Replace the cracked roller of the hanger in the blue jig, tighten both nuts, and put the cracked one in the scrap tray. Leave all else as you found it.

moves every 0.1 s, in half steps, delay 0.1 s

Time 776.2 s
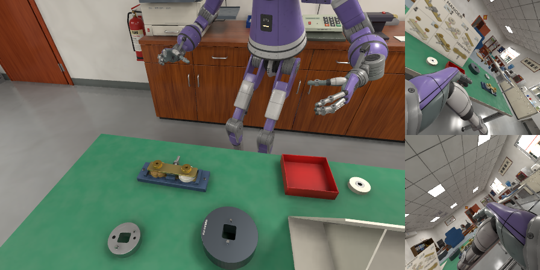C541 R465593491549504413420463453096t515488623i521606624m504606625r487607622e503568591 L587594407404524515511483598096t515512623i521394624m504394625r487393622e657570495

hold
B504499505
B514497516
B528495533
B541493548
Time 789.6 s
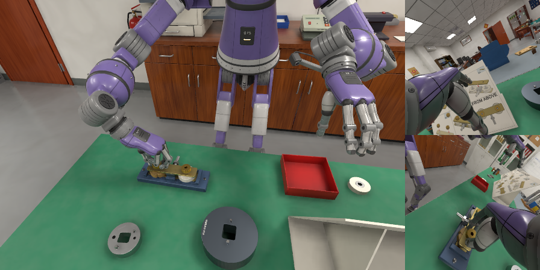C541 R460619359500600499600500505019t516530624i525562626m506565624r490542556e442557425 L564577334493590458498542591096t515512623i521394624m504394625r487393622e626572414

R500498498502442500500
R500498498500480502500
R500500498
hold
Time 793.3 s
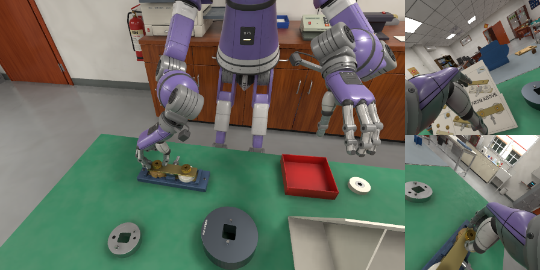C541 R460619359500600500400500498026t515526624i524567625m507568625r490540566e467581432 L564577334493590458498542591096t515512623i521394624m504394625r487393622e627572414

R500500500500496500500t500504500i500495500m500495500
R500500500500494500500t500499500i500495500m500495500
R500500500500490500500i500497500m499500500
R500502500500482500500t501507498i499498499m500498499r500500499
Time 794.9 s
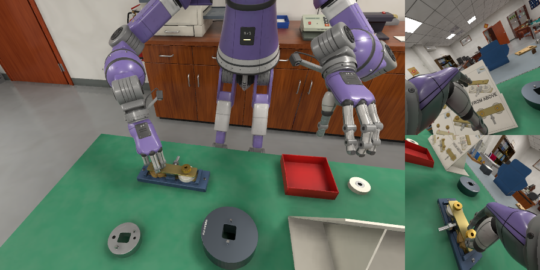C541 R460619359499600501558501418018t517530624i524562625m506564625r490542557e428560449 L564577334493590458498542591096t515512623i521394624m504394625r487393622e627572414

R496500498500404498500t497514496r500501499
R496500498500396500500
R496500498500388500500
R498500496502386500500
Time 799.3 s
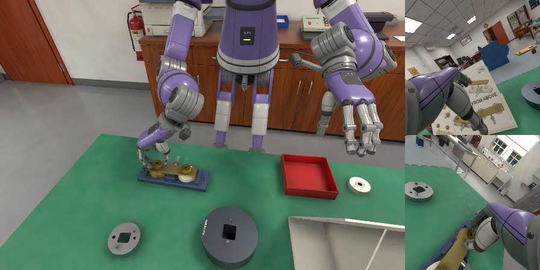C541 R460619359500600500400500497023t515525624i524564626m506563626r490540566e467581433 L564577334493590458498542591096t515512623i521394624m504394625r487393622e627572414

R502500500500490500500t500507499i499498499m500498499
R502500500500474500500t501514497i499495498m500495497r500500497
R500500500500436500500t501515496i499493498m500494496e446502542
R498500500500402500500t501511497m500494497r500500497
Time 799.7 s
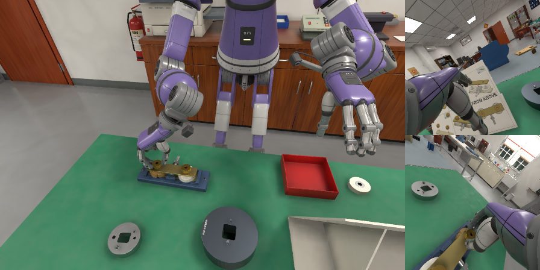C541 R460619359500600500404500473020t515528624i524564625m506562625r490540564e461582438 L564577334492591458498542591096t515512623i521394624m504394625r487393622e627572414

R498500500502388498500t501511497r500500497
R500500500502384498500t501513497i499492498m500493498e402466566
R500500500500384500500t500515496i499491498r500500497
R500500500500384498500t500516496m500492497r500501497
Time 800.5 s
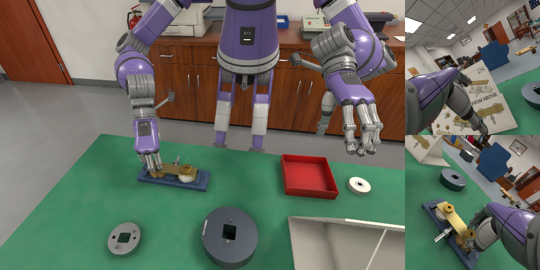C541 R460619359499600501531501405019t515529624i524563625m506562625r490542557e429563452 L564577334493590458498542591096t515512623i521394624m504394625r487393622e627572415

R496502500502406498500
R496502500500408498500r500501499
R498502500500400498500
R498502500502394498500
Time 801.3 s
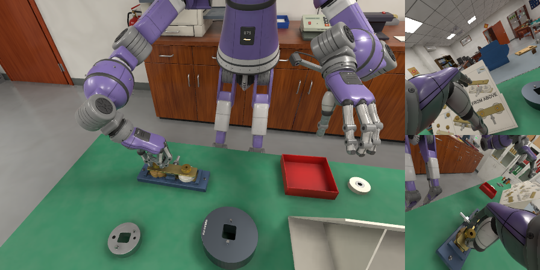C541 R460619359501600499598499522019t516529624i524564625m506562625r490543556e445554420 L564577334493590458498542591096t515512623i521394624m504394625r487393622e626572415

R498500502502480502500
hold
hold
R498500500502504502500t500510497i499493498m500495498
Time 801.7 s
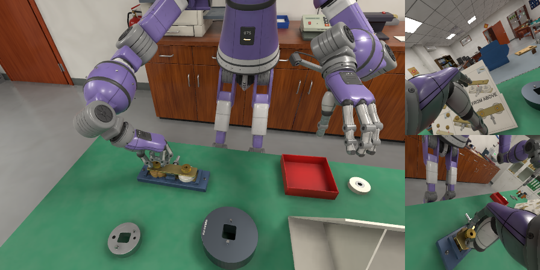C541 R460619359500600499595500531019t516529624i524564625m506562625r490543556e447553417 L564577334493590458498542591096t515512623i521394624m504394625r487393622e627572414

R498500500502510500500t500502500i500498500m500499500
R498500500500516500500t500499500i500501500m500501500
R498500500500528500500t500499500i500501500m500501500
R498502500500560500500t501498500i499502500m500501500
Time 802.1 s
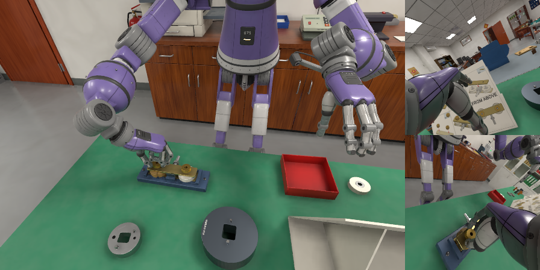C541 R460618359500600500598500519023t515528624i525566626m506564626r490543556e444554421 L564577334492590458498542591096t515512623i521394624m504394625r487393622e627572415

R500502500500594500500t501497500i499502500m500502500e432528594
R498500502500612500500t500494500i500506500m500507500r500499502
R500498502498616500500t499496500i500505500m500507499r500499505
R502498500498612500500i500503500r500499506
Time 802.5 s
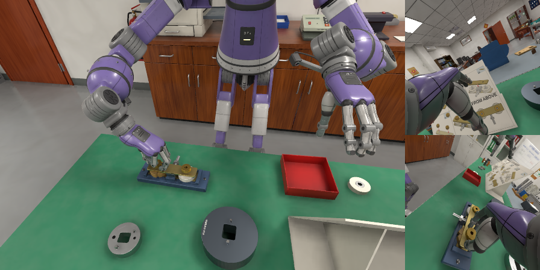C541 R459619359498600501586502449033t515523624i524571626m506570625r490542558e432559440 L564577334492590458498542591096t515512623i521394624m504394625r487393622e627572414

R504498500498606498500m500501500r500499506e480520574
R504498500496600498500r500499505e500534558
R502500500496598498500
R500498498496600500500r500499502
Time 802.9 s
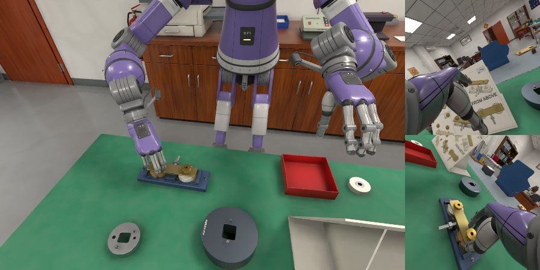C541 R460619360500600501530501405034t515522624i524572626m506571625r490541565e430564453 L564577334492591458498542591096t515512623i521394624m504394625r487393622e627572414

R500498498498608500500
R502500498498614500500
R500500498498618502500
R500500498500618502500
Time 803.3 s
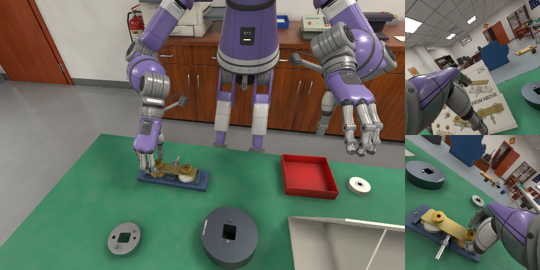C541 R460619359501600500453500412034t515522624i524572626m506571625r490540566e442577451 L564577334493590458498542591096t515512623i521394624m504394625r487393622e627572414

R500500498500616502500
R500500500500616502500
R502500500502616502500e596504420
R504498500502598502500
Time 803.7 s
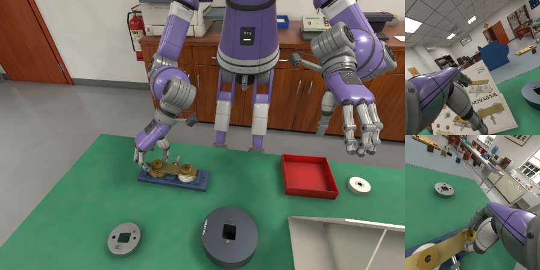C541 R460619359501600499403501475034t515522624i524572626m506571625r490540566e462582438 L564577334493590458498542591096t515512623i521394624m504394625r487393622e626572414

R504498500502556502500
R502502502502520502500
R500500502
hold
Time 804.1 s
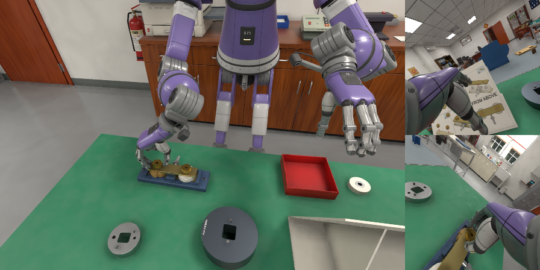C541 R460619359500600500400500500034t515522624i524572626m506571625r490540566e468581432 L564577334493591458498542591096t515512623i521394624m504394625r487393622e627572415

Rt500505500i500494500m500495500
R500500500500498500500
R500500500500496500500t500505500i500494500m500495500
R500500500500494500500t500505500i500494500m500495500
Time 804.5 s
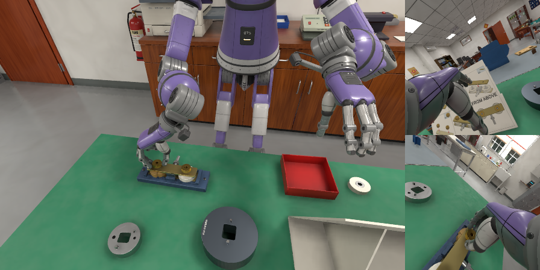C541 R460618359500600500400500499025t515526625i524566626m506566625r490540566e468581433 L564577334493590458498542591096t515512623i521394624m504394625r487393622e627572414

R500500500500494500500t500499500i500494500m500495500
R500500500500494500500m500494500
R500502500500494500500t500507499i499497499m500498499
R502502500500490500500t501515497i498495498m500497498r500501498
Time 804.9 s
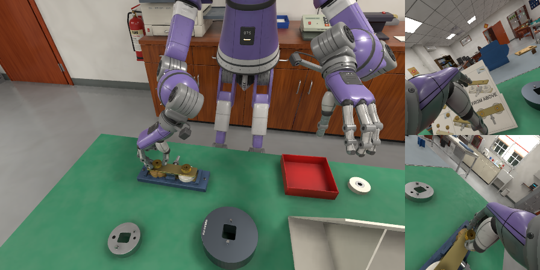C541 R460618359500600500400500495022t515525625i524562626m506562626r490540566e467582433 L564577334493590458498542591096t515512623i521394624m504394625r487393622e627572414

R502500500500472500500t501519495i498493497m500495497r500500497
R500500500500434500500t501514496i499493498m500495498r500500497
R498500498500400500500t501512497r500500497e414496566
R498500500502384500500t501513497i499491498r500500497
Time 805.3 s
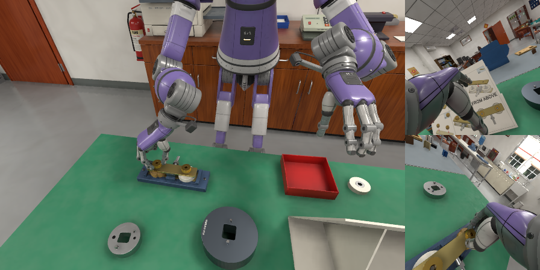C541 R460619359500600500412500453020t515528624i524563626m506563625r490540562e457582442 L564577334492590458498542591096t515512623i521394624m504394625r487393622e627572415

R498500500502384498500t501515495i499491497m500494497r500500497
R500500500500382498500t501517495i498490497m500494497r500501497e404452558
R500500502500384498500t501518494m500493497r500501497
R500502502500388498500t501518495
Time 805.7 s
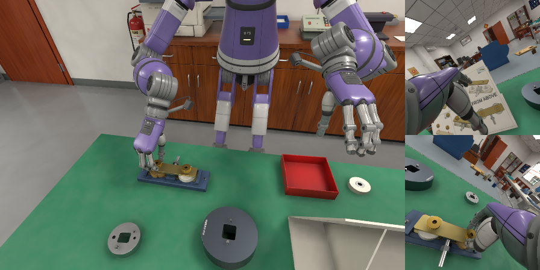C541 R460619359499600501475500403020t515528624i524563626m506563625r490541558e438573453 L564577334492590458498542591096t515512623i521394624m504394625r487393622e627572415

R500502502500390498500r500501498
R498500500500400498500e454438482
R496502500502406498500
R496502500502408498500
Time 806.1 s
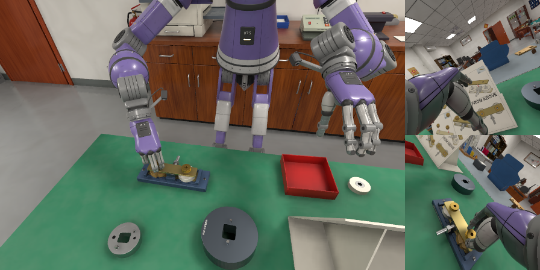C541 R460619359499600500547501412019t515529624i524563626m506563625r490542556e429561450 L564577334493591458498542591096t515512623i521394624m504394625r487393622e627572415

R498502500502404498500
R498502500500402498500
R498502500500392498500
R498502500502388500500
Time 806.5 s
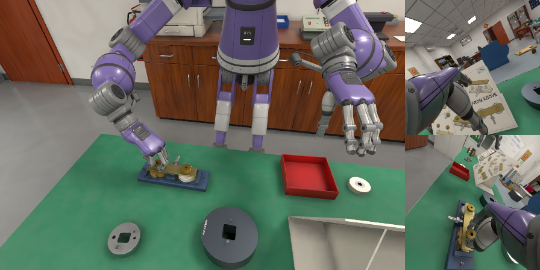C541 R460618359500600499593500464019t516529624i524563626m506563625r490542556e434559437 L564577334493590458498542591096t515512623i521394624m504394625r487393622e627572414

R500502500502382500500
R500500500502400500500
R500500500502442502500
R498500500502480502500t500516495r500501499
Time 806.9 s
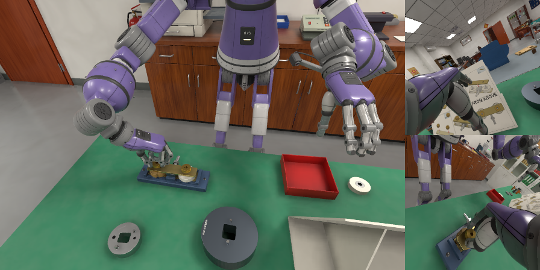C541 R460618359501600500596499529019t516529624i524563626m506563625r490542556e447553418 L564577334493591458498542591096t515512623i521394624m504394625r487393622e626572414

hold
hold
hold
R500500500500504500500t500510498i499493498m500496499
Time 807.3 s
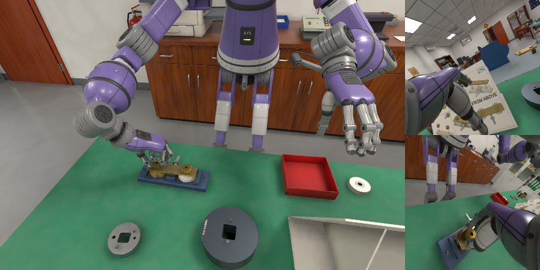C541 R460618359500600500595500531019t515529624i524563626m506563625r490543555e448553417 L564577334493590458498542591096t515512623i521394624m504394625r487393622e627572414

R500500500500510500500t500502500i500499500m500499500e486498510
R498500500500516500500t500499500i500501500m500501500
R498500500500526502500t500499500i500502500m500501500
R500502500500560500500t500498500i500502500m500502500
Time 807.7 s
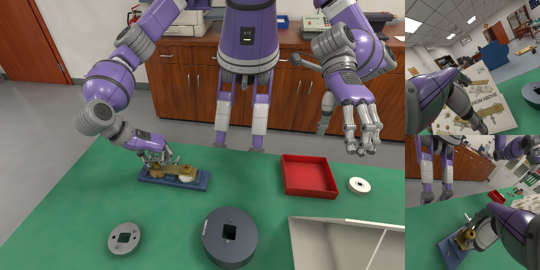C541 R460618359500600500598500520023t515527625i524565626m506565626r490543555e444553420 L564577334492590458498542591096t515512623i521394624m504394625r487393622e627572414

R500502500500594500500t501498500i500502500
R498500502498612500500t501494500i500507500m500506500r500499503
R498498500498616500500t500496499i499506499m500506499r500497506e440510604
R500498500498610498500i499503499r500498508
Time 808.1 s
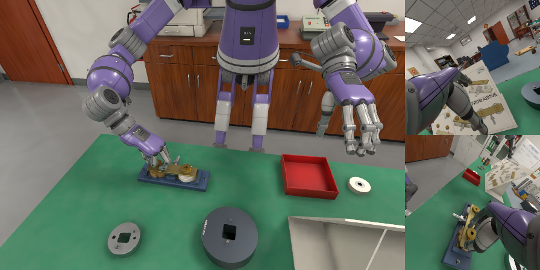C541 R459619359498600501586502448034t515522624i524571626m506570625r490542558e431558440 L564577334492590458498542591096t515512623i521394624m504394625r487393622e627572415

R504500500498602498500m500501500r500499506e478518572
R504500500498596498500r500500504e500534556
R502498500496594500500
R502498498496596502500t500500501r500500502
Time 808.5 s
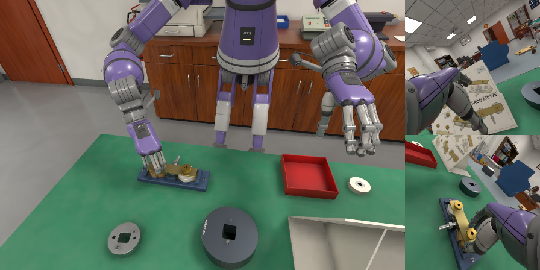C541 R460618360500600501531501405034t515522624i523571625m506571625r490540565e429563452 L564577334492590458498542591096t515512623i521394624m504394625r487393622e627572414

R502500498498606502500
R500500496498614500500
R500500498498618500500
R500500500500614502500
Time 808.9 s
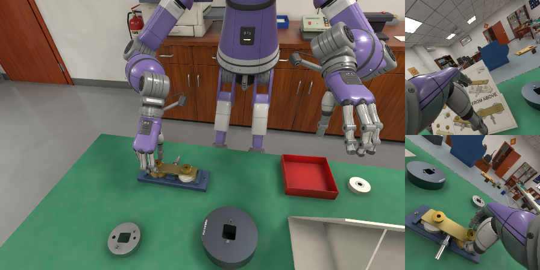C541 R460619359501600500455501411034t515522625i523571625m506571625r490540566e441575451 L564577334493591458498542591096t515512623i521394624m504394625r487393622e627572414

R500498500500616504500
R500500500500616504500
R502500500502616502500e596510420
R504500500502602502500
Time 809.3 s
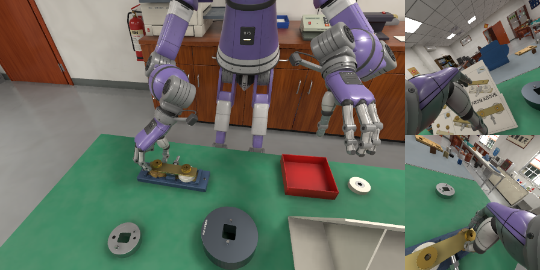C541 R460618359501600499404501473034t515522625i523571625m506571625r490541566e461582438 L564577334493590458498542591096t515512623i521394624m504394625r487393622e626572414

R504498500502562502500
hold
R500500502
hold
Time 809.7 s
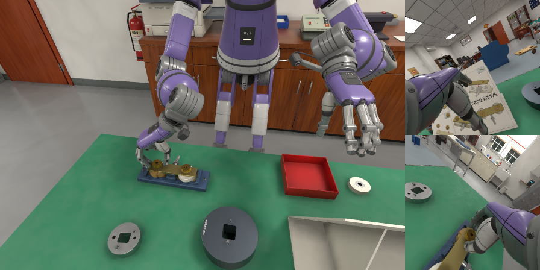C541 R460618359500600500400500500034t515522625i523571625m506571625r490541566e467581432 L564577334493590458498542591096t515512623i521394624m504394625r487393622e627572414

Rt500505500i500497500m500496500
R500500500500498500500t500506500i500495500m500495500
R500500500500496500500t500506500m500495500
R500502500500494500500t500505500i500495500m500495500
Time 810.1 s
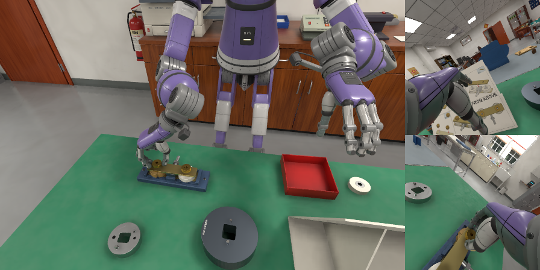C541 R460618359500600500400500499025t515527625i523567625m506567625r490541566e467581432 L564577334493590458498542591096t515512623i521394624m504394625r487393622e627572414

Rt500500499i500495500m500495500
R498500500500496500500i500495500m500498500
R500500500500494500500i500495500m500500499
R500500500500490500500t500508499i500499500m500497499r500500499
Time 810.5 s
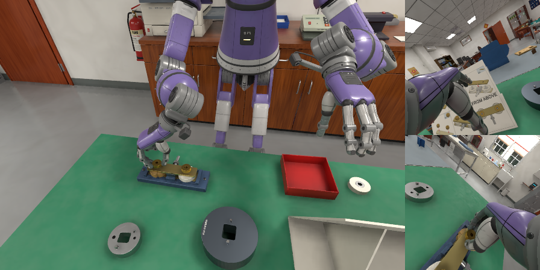C541 R460618359500600500400500495023t515526624i523563626m506564625r490541566e466581433 L564577334493591458498542591096t515512623i521394624m504394625r487393622e627572414

R500500500500474500500t500515497i500497498m500494498r500500497
R500500500500436500500i499496498
R498500500502404500500t500514496i499495498m499493497r500500497e416494564
R498500500502386500500t500515496i499494498r500500497
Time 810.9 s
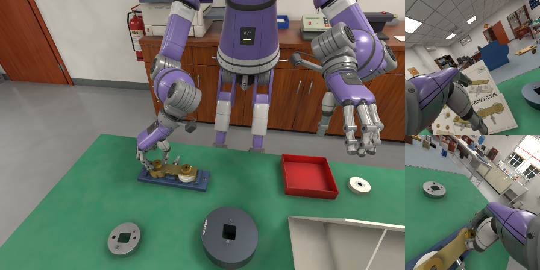C541 R460618359500600500411500455020t516528624i523563625m506563625r490541563e456581441 L564577334492590458498542591096t515512623i521394624m504394625r487393622e627572414

R498500502500384500500t500517495i499493498m499492497
R498500502500386498500m500492497r500500497
R498500500500386498500e412440542
R498502500500388498500r500501497
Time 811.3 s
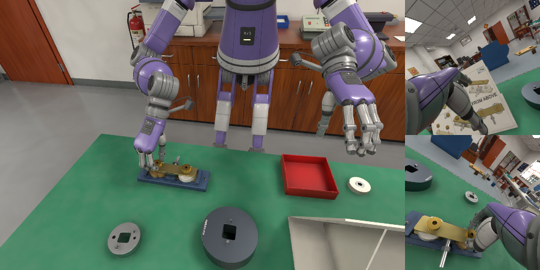C541 R460618359499600501473501404019t516529624i524563625m506563625r490541559e438573452 L564577334492590458498542591096t515512623i521394624m504394625r487393622e627572414

R498502500500390498500
R496500500500398498500e454436486
R496500500500404498500r500501498
R494502500502408498500
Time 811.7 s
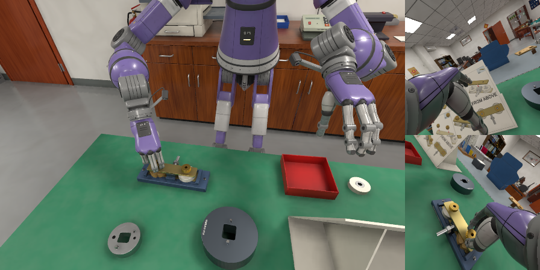C541 R460618359499600500546501411019t516529624i524563625m506563625r490542557e428560450 L564577334493590458498542591096t515512623i521394624m504394625r487393622e627572414

R496502500502406498500
R496502498500402498500
R498502498500392498500
R498502498502388500500
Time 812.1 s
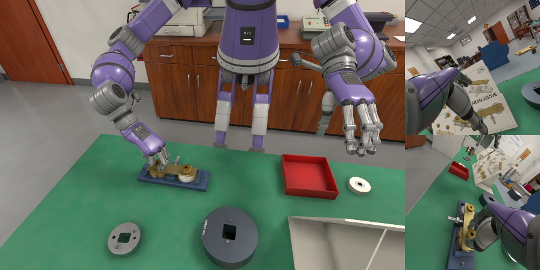C541 R460618359500600500593500463019t517529624i524563625m506563625r490542556e433558437 L564577334493590458498542591096t515512623i521394624m504394625r487393622e627572414

R498502498502382500500
R500500498502396500500
R500500500502440500500t498516495i499492497r500501500
hold
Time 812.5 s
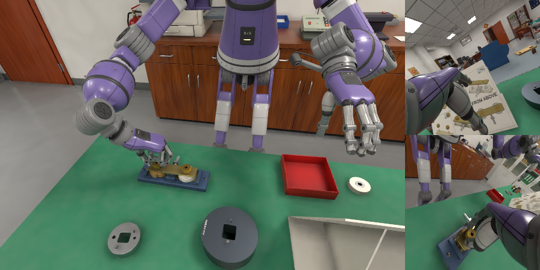C541 R460618359501600500596500529019t517529624i524563625m506563625r490543556e446553418 L564577334493591458498542591096t515512623i521394624m504394625r487393622e626572414

R500500500500496502500
hold
hold
R500500498500504500500t499510497i499495499m500494498
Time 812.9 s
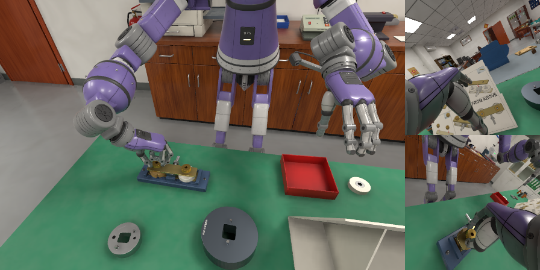C541 R460618359500600500595500530019t516529624i524563625m506564625r490543556e447553418 L564577334493590458498542591096t515512623i521394624m504394625r487393622e627572414

R500500498500508500500t500502500i500499500m500499500
R500500498500514500500t500499500i500501500m500501500
R500500500500526500500t500499500i500501500m500501500
R500500500500560500500t500499500i500502500m500502500
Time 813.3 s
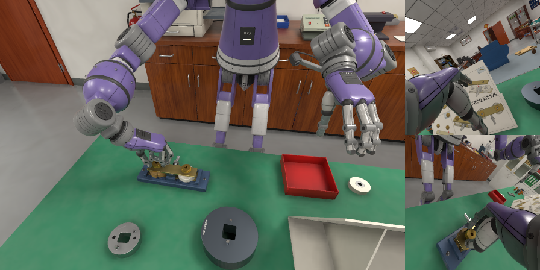C541 R460618359500600500598500520023t515527624i524564625m506566626r490543556e444554421 L564577334493590458498542591096t515512623i521394624m504394625r487393622e627572414

R500502500500594500500t500498500i500502500m500502500e434526594
R498500500500612500500t500495500i500506500m500505500r500499502
R498500502498616498500t500496500i499506500r500498506
R500500500498610498500i499504500r500497507
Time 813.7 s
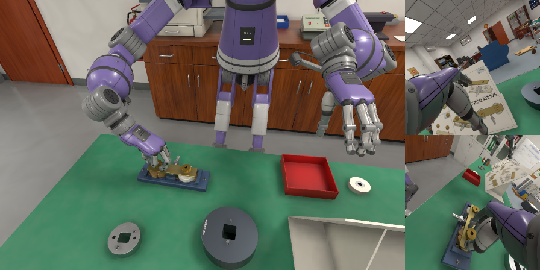C541 R460618359499600501586502449032t515523624i524570625m506570626r490542558e431559440 L564577334492590458498542591096t515512623i521394624m504394625r487393622e627572414

R502500502498604498500r500498506e478518572
R504498500498598500500r500499504e498530558
R502500500498596500500
R502500498496598500500r500500502
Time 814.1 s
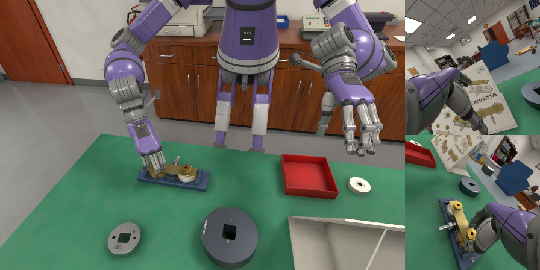C541 R460618359500600501530501405033t515523624i523571625m506571626r490540565e430564452 L564577334492590458498542591096t515512623i521394624m504394625r487393622e627572414

R500500498498606502500
R500500498498612502500
R500500498498618502500
R498500500500618502500
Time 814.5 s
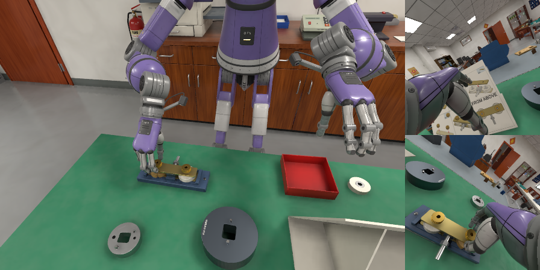C541 R460618359501600500454500411033t515523624i523571625m506571626r490540566e442575451 L564577334493591458498542591096t515512623i521394624m504394625r487393622e627572414

R500500500500618502500
R500500502502616502500
R502500502502618502500e596508420
R504500502502600504500
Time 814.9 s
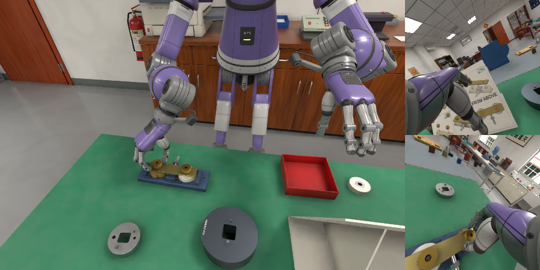C541 R460618359502600499403501476033t515523624i523571625m506571626r490540566e462582437 L564577334493590458498542591096t515512623i521394624m504394625r487393622e626572414

R504500500502556504500
hold
hold
hold
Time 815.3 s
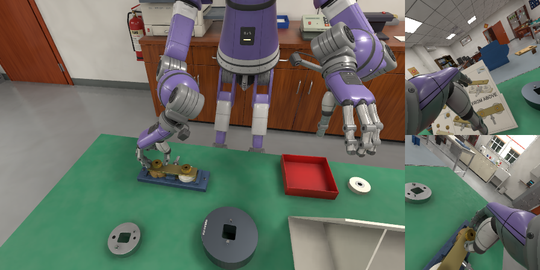C541 R460618359500600500400500500033t515523624i523571625m506571626r490540566e467581432 L564577334493590458498542591096t515512623i521394624m504394625r487393622e627572414

R500500500502498500500t500504500i500496500m500495500
R500500500500496500500t500505500
R500500500500494500500i500496500m500494500
R500502500500494500500t500504500i500496500m500494500
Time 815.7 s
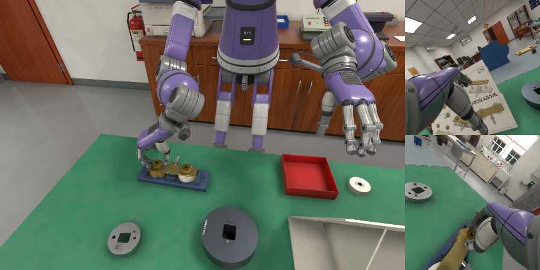C541 R460618359500600500400500498025t515527624i523567625m506566626r490540566e467581432 L564577334493590458498542591096t515512623i521394624m504394625r487393622e627572414

R500500500500496500500t500504500i500496500m500494500
R500500500500496500500t499499500i500496500m500500499
R500500500500492500500i500495500
R500500500500480500500t500507498i500498499m500494498r500500499
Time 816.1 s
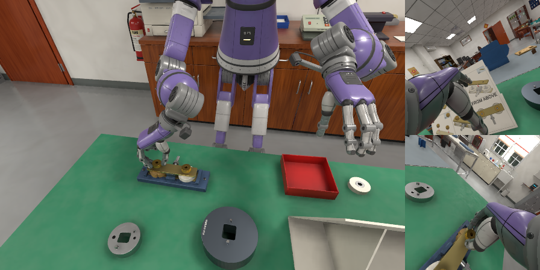C541 R460618359500600500400500494023t515526625i524564626m506565625r490540566e466581433 L564577334493591458498542591096t515512623i521394624m504394625r487393622e627572414

R500500500500444500500t501514497i499496499m500491498r500500497
R500500500500408500500t501514497i499496498
R500500502500390500500i499495498m500492497r500500497e404486572
R500502500502386498500t499515496m499491497r500500497
